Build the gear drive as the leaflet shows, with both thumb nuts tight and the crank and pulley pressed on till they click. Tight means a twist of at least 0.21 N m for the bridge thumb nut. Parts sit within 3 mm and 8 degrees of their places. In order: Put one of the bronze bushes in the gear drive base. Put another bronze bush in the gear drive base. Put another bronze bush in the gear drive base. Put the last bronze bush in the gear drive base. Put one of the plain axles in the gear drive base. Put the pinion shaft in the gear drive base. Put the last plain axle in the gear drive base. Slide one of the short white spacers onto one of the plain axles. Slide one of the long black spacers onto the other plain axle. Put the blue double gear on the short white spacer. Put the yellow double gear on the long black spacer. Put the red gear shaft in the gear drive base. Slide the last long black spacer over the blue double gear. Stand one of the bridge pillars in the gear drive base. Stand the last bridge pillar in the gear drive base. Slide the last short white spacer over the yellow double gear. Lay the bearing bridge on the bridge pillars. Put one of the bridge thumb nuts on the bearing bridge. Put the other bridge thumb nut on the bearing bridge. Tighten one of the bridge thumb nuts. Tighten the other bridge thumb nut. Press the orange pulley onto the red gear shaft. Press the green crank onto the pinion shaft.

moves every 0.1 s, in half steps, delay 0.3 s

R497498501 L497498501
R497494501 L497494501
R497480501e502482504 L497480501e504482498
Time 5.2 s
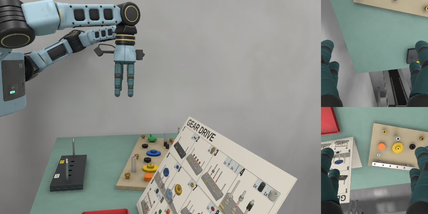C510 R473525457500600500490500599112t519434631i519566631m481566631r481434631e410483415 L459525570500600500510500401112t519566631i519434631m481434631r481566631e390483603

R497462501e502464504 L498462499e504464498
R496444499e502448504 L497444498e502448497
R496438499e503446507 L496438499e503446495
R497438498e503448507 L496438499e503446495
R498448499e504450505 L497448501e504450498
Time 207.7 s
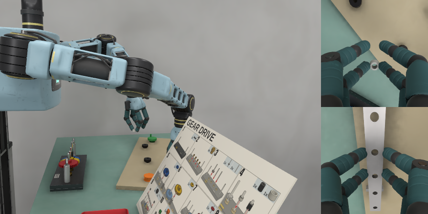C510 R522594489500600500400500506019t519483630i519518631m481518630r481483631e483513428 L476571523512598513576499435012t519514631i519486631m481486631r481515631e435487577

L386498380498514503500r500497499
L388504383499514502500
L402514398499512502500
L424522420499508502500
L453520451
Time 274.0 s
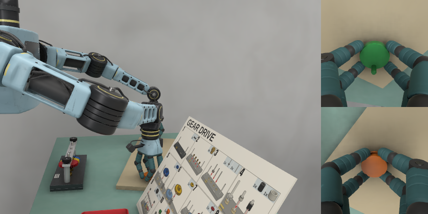C510 R494599468500600500435500576010t519487629i519512630m481513630r481486630e468529397 L493597576500600500414500449031t518524631i519477631m481477631r481523631e425510563

Li500511497r500489496
hold
L497494498
L497486498r500490497
R498496496 L497464498
R498488496 L498436496
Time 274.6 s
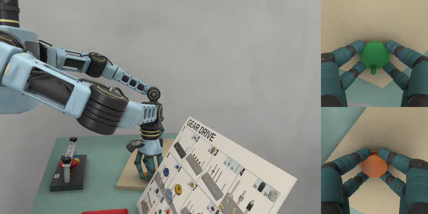C510 R494599468500600500435500576009t519487629i519512629m481513630r481486630e468529397 L493597576500600500414500449028t518522631i519478631m481478631r481521631e424510563

R491464496501498498500 L497402498
R479440498501494498500 L497380498
R451418498500484500500 L497382498t500492498i500513496m500512496r500488496
R422408498500474500500 L498400496t500491497i500515495m500514495r500486495
R396414497499464502500 L498438496m500515495r500485495
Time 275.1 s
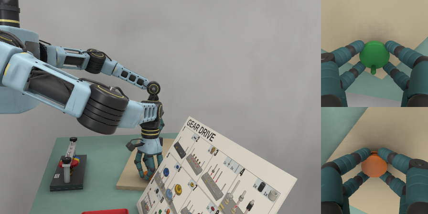C510 R493598467500600500435500576009t519487629i519512629m481513630r481486630e468529396 L493591576500600500414500449028t519522631i519478631m481478631r481521631e422504566

R381426497499460502500 L497470498t500491497
R376442498499458502500 Lt500493498i500513496m500512496r500488496
R376454498499458502500 Lt500495499i500510497m500509497r500491497
R374466497499458502500
R372472496498456503500
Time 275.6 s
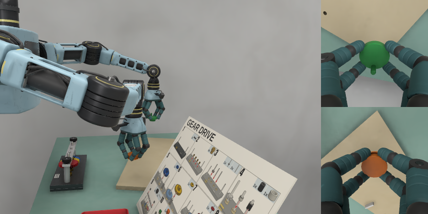C510 R477580467501600501422500562009t519487629i519512629m481513630r481486630e470523391 L493570576500600500414500449027t519522630i519478631m481479631r481521630e419496569

R372480496499456502500 Lr500490497
R372484496499456502500
R374494497499458502500
R379504498499460502500
R400520498499466502500
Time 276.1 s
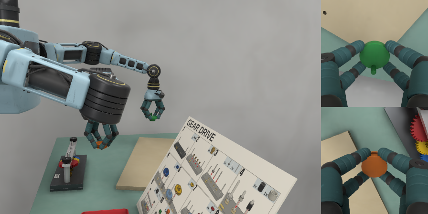C510 R450572467501600500406501535009t519487629i519512629m481513630r481486629e470523394 L493570576500600500414500449028t519522631i519478631m481479631r481521631e419496569

R427532497499476502500
R461528498501486503500
R483516496501494503500
R495504497
hold
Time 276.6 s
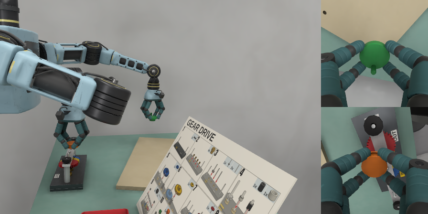C510 R427574467501600500400501508009t519487629i519512629m481513630r481486629e469526404 L493570576500600500414500449028t519522631i519478631m481479631r481521631e419496568

hold
R497504498498500499500
R495510497497500501500
R496514495
R498514496
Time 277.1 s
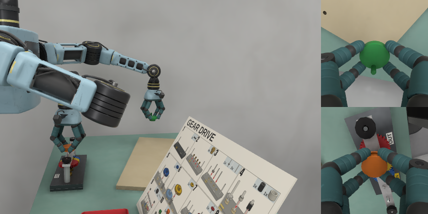C510 R425576467500600500400500505009t519487629i519512629m481513630r481486629e468527404 L493570576500600500414500449028t519522631i519478631m481479631r481521631e419496568

R499512497
R499512497
hold
R497504498
hold
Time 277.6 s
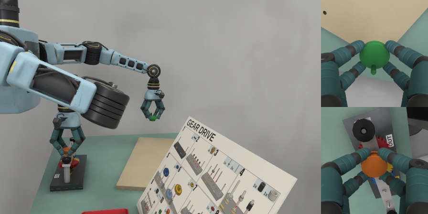C510 R425579467500600499400500505009t519487629i519512629m481513630r481486629e468528405 L493570576500600500414500449028t519522631i519478631m481479631r481521631e419496568

hold
Rt500505499m500489495
Rt500508497i500486493m500485492r500516492
R499504497t500518491i500473483m500472482r500530482
R499508497t499525485i500463473m500463472r500539471
R499510497t499524485i500464473r500538472
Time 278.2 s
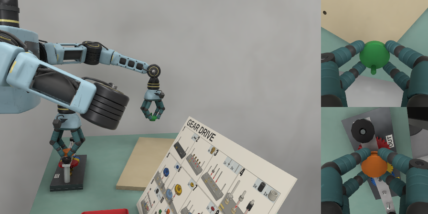C510 R425580467500600499400500505009t519487629i519512629m481513630r481486629e468529405 L493570576500600500414500449028t519522631i519478631m481479631r481521631e419496568

R498510499t499520487i500466475
R498510499t499518489i500469478m500466476r500534476
R498514496t498513493i500475485m500472483r500528484
R498518496498500499500t498515491i500471481m500469479r500532480e502498501 Lt499494498i501511496m501509497r501491497
R501520496t498518488i500468477m500465474r500535475
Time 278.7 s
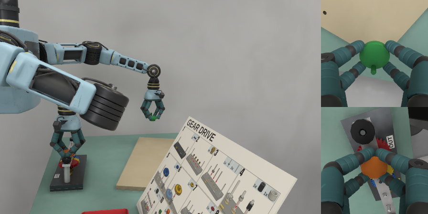C510 R425581467500600499400500505000t520493627i519509627m481511628r481488628e468529404 L493570576500600500414500449028t519522631i519478631m481479631r481521631e419496568

Rt498519487i500466475m500464472r500537473
R501518496r500536474 Li501510497m501509498r501490498
Rt498519488m500464473 Li501510497m501509498r501490498
Li501510497m501509497r501490497
R501518496
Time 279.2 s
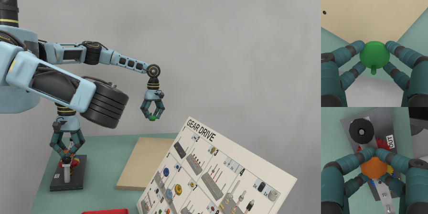C510 R425581467500600499400500505000t520494627i519508627m481510628r481488627e468528405 L493570576500600500414500449028t518523630i519479630m481479630r481521631e419496568

Lt500491498i501514496m501513496r501487496
R501514496 Lt500484495i501524490m501524490r501476490
R501510496 Lt500478491i501533483m501532484r501468484
R501504496 Lt500478491i501533483m501532484r501468484
R501502496t499518488i500467476m500465473r500536475 L497494493i501533483m501532484r501468484
R501500496t499511493i500476485m500474483r500527484 L487482472i501533483m501532484r501468484e489480505
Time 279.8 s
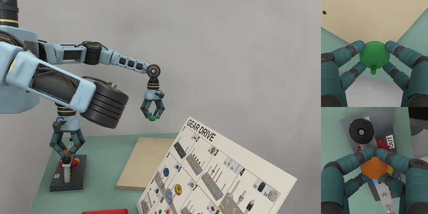C510 R425581467500600499400500505000t520494627i519508627m481510628r481488627e468528405 L493570576500600500414500449027t518522630i519479630m481479630r481521631e419496568

Rt499496501i500497499m500494497r500507498 L475468444500502500500i501533483m501531484r501468484
R498500496t498484504i500513504m500511502r500490503 L457464406500506500500
Rt498483505i500516505m500514503r500488504 L442468374500508500500t499477490i501536479m501535480r501464480
Rt499485503i500518504m500515503r500488503 L435476353500508500500t499474488i501540475m501539476r501461476
R499498497t499495501i500513502r500492502 L433482346499508502500t499471486i501543471m501542472r501457472
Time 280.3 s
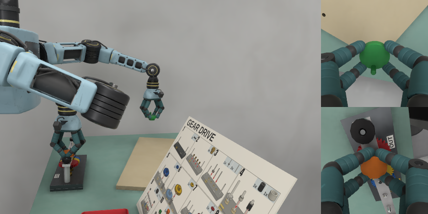C510 R425581467500600498400500505000t521492627i519508627m481511628r481488628e468528405 L492568572500600500414500449025t519521630i519480630m481480630r481520630e417494569

R499482497i500503500m500503500r500498500 L431488345499508502500i501543471m501542472r501457471e498476496
R499462497t500502500i500498500m500499500r500501500 L431492345499508502500i501543471m501542472r501457471e511476488
R498438499m500498500 L429496344499508502500i501543471m501542472r501458472e525474478
R504422493m500498500e517454504 L429500344498508503500i501543471m501542472r501458471
R533424469e523436462 L429504344498508503500
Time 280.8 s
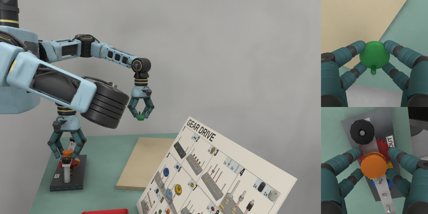C510 R425581467500600498400500505036t518475631i519527631m481526631r481475631e468528405 L480563546501600501412501453024t520520630i519480630m481481630r481520630e411488572

R563438439e520436410 L432506343497508501500i501543471m501542472r501457471
R591460412 L432512343497508501500i501543471m501542472r501458472
R605478395 L433518346499508502500i501543471m501542472r501458472
R608490387 L441526369499508502500i501543471m501542472r501458472
R606496383 L455530399i501543471m501542472r501458472
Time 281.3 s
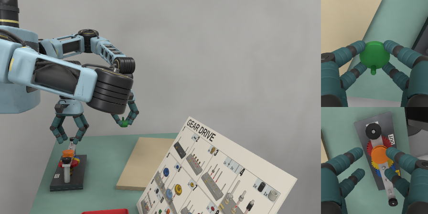C510 R430566463500600498400500505031t519476631i519524631m481524631r481476631e471519400 L464563511501600501409501459023t520520630i519480630m481481630r481520630e419482565

R596500379 L471524439i501543471m501542472r501458472
R589504375 L485514473i501543471m501542472r501458472
R580508368 Li501543471m502542472r502458472
R571512362 L496500499497500501500i502543471m502542472r502458472
R559516356 Li502543471m502542472r502458472
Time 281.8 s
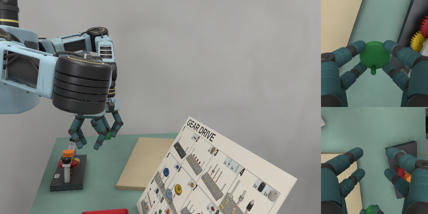C510 R452563439499600499400499505031t519476631i519524631m481524631r481476631e463512365 L454568485500600501407501463023t520520630i519480630m481481630r481520630e432482551

R546520350 Li502543471m502542472r502458472
R534524347 Li502543471m502542472r502458472
R522530346 Li502543471m502542472r502458472
R513540349 Li502543471m502542472r502458472
R506550359 Li502543471m502542472r502458472
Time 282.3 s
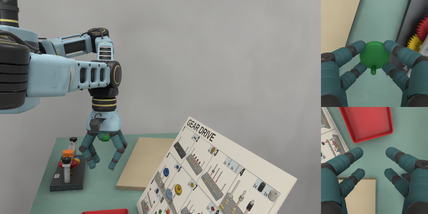C510 R466566413499600499400499505031t519476631i519524631m481524631r481476631e439506340 L453569484500600500407500463023t520520630i519480630m481481630r481520630e432483551

R500560386 Lt498473486i502543471m502542471r502458471
R499560420 Li502543471m502542471r502458471
R497544457 Li502543471m502542471r502458472
Li502543471m502542471r502458472
Li502543471m502542471r502458472
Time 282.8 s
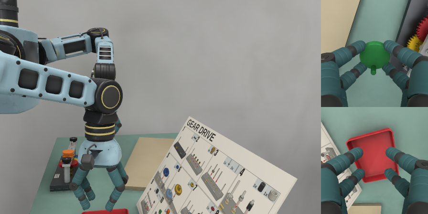C510 R471576379500600499400500505031t519476631i519524631m481524631r481476631e415499331 L453569484500600500407500463023t520520629i519480630m481481630r481520630e432483551

Li502543471m502542471r502458472
R497498501 Li502543471m502542471r502458472
Li502543471m502542471r502458472
Li502543471m502542471r502458472
R498498503 L498500503i502543471m502542471r502458472
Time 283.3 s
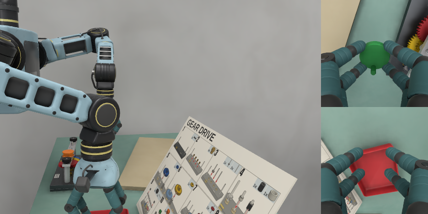C510 R471581373500600498400500505031t519476631i519524631m481524631r481476631e414498331 L453569484500600500407500463023t519520629i519480630m481481630r481519630e432483551

Li502543471m502542471r502458472
Li502543471m502542471r502458472
L498500503i502543471m502542471r502458472
Li502543471m502542471r502458472
Li502543471m502542471r502458472
Li502543471m502542471r502458472
Li502543471m502542471r502458472 B497500505
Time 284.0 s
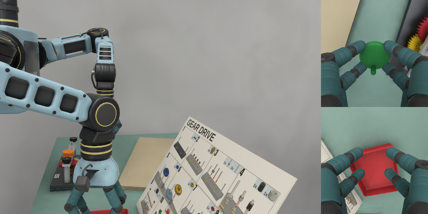C510 R471581373500600498400500505031t519476631i519524631m481524631r481476631e414498331 L453569484500600500407500463023t519520629i519480630m481481630r481519630e432483551

Li502543471m502542471r502458472 B488501518
R496498502 Li502543471m502542471r503458472 B476503536
Li502543471m503542471r503458472 B466504552
Li503543471m503542471r503458472 B460504560
Li503543471m503542471r503458472 B459503561
Lt498473487i503543471m503542471r503458472 B464503554
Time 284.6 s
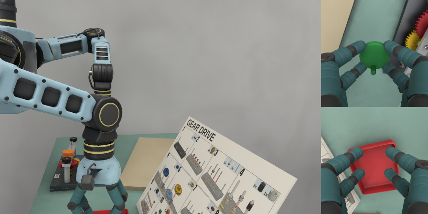C510 R471582377500600498400500500031t519476631i519524631m481524631r481476631e415498333 L448570487499600500409499459023t519520629i519480630m481481630r481519630e422483553

Li503543471m503542471r503458472 B473502541
Li503543471m503542471r503458472 B486501522
Li503543471m503542471r503458472
Li503543471m503542471r503458472
Li503543471m503542471r503458472
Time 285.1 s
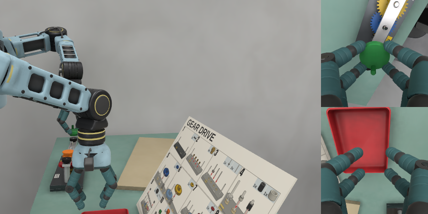C510 R463581394501600498402500481031t519476631i519524631m481524631r481476631e420498339 L419569497500600500419500442023t519520630i519480630m481481630r481519630e384483557

Li503543471m503542471r503458472
Li503543471m503542471r503458472
Li503543471m503542471r503458472
Li503543471m503542471r503458472
Li503543471m503542471r503458472
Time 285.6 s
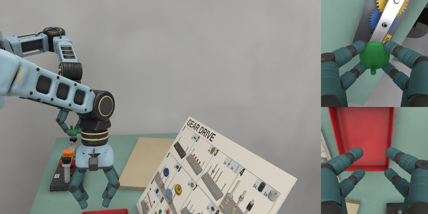C510 R464582395500600498402500480031t519476631i519524631m481524631r481476631e420498340 L419569498500600500419500441023t519520630i519480630m481481630r481519630e381483557

Li503543471m503542471r503458472
Li503543471m503542471r503458472
Li503543471m503542471r503458472
Li503543471m503542471r503458472
L497502501i503543471m503542471r503458472
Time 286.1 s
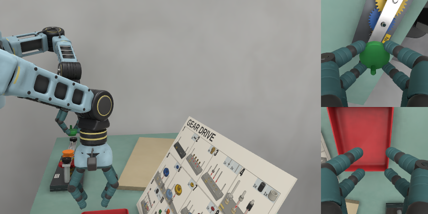C510 R464581395500600498402500480031t519476631i519524631m481524631r481476631e420498340 L419569498500600500419500441023t519520630i519480630m481481630r481519630e381483557

L498514503i503543471m503542471r503458472
L497524505i503543471m503542471r503458472
L497530505i503543471m503542471r503458472
L498528503i503543471m503542471r503458472
L497522501i503543471m503542471r503458472
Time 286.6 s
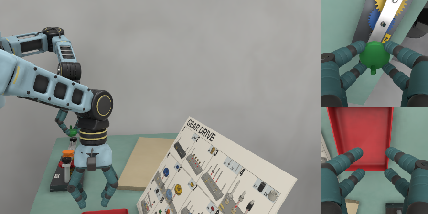C510 R464581395501600498402500480031t519476631i519524631m481524631r481476631e420498340 L419570498500600500419500441023t519520630i519480630m481481630r481519630e382483557

L499516502i503543471m503542471r503458472
L497512501i503543471m503542471r503458472
L497510501i503543471m503542471r503458472
L497506501i503543470m503542470r503458471
Li503543470m503542470r503458471
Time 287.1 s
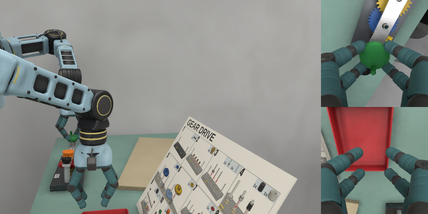C510 R464581395501600498402500480031t519476631i519524631m481524631r481476631e420498340 L419575498500600500419500441023t519520630i519480630m481481630r481519630e383486557

L497500501i503543470m503542470r503458471
Li503543470m503542470r503458471
Li503543470m503542470r503458471
Li503543470m503542470r503458471
Li503543470m503542470r503458471
Li503543470m503542470r503458471
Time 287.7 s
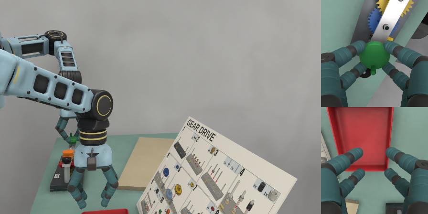C510 R464581395501600498402500480031t519476631i519524631m481524631r481476631e420498340 L419577498500600500419500441023t519520630i519480630m481481630r481519630e383487557

L497500501i503543470m503542470r503458471
L497504501i503543470m503542470r504458471
L497508501i503543470m503542470r504458471
L497510501i503543470m503542470r504458471
L497512501i504543470m504542470r504458471
L497514501i504543470m504542470r504458471
L496518502i504542471m504542471r504458472
L496520502i504542471m504542471r504458472
L496522502t499472485i500542472m500542472
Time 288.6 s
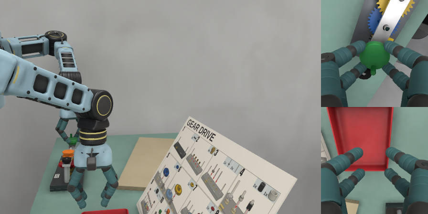C510 R464581395501600498402500480031t519476631i519524631m481524631r481476631e420498340 L419578498500600500419500441023t519520629i519480630m481481630r481519630e384488556

L497522501
hold
hold
L499516502
L497510501
L497506501
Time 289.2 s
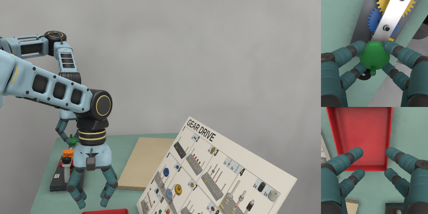C510 R464581395501600498402500480031t519476631i519524631m481524631r481476631e420498340 L419578498500600500419501441023t519519629i519480630m481481630r481519630e384488556

L497502501t499479490i500534481m500534481r500466481
Lt500492498i500513496m500513496r500487496
L497502501500500500500t500501500i500499500m500499500r500501500
Lt500503500i500497500m500497500r500503500
Lt500504500i500496500m500496500r500504500
Lt499506501i500494500m500493500r500507500
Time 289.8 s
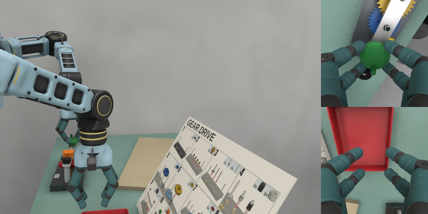C510 R464581395501600498402500480031t519476631i519524631m481524631r481476631e420498340 L419578498500600500419500441025t520520629i519479630m481480630r481520630e384488556

Lt499508501i500494500m500492500r500508500
Lt499504502i500496501m500495501r500505501
Lt499501501r500502501
hold
Lm500501500
